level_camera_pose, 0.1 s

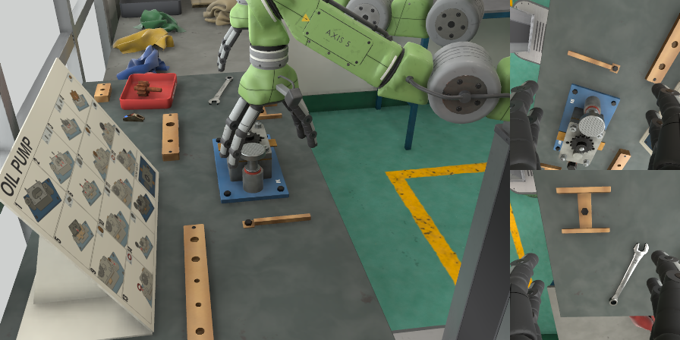R -19 497 1274, 0 100 0, -99 0 -14, 126, tips 19 -74 147, 18 74 147, -18 74 147, -18 -74 147. L 17 459 790, 0 100 0, -91 0 -42, 126, tips 19 74 147, 18 -74 147, -18 -74 147, -18 74 147. Base. Camera 606, -1 54 84, 100 2 0
R495624569500600500401500486126t500500500i500500500m500500500r500500500 L504615447500600500409500458126t500500500i500500500m500500500r500500500 B500500500

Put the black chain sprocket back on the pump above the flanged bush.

R495624568500600500401500486126 L504615447500600500410500457126i500501500m500501500
